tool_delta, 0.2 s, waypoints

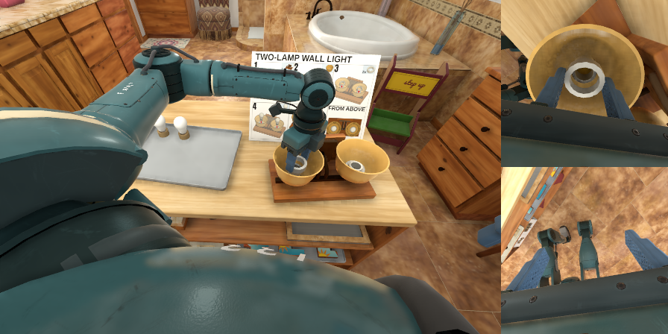R 333 232 58, 0 100 0, 79 0 -61, 110. L 128 403 371, 0 100 1, 74 0 67, 53. Base. Head 38 49. Camera 516, 0 75 66, 100 0 0

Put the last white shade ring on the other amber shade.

R500500500 L501500503500500500490 B500500500
